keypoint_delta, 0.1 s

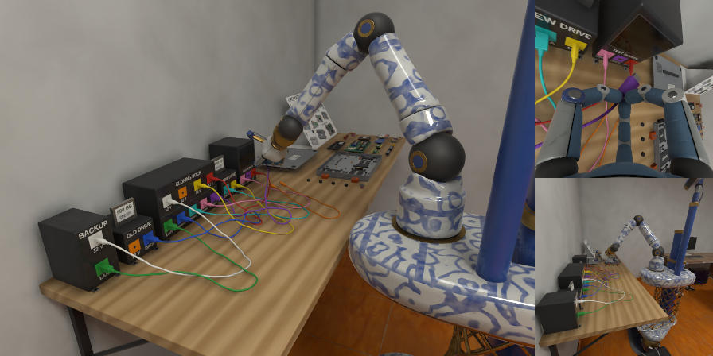R -24 369 1198, -33 62 71, 75 -29 60, 5, tips 0 -11 134, 9 5 132, -7 6 133. Base. Camera 494, -1 34 94, 100 4 0

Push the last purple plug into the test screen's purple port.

R509517539502497504495500498t500501499i500500500m501498499 B500500500
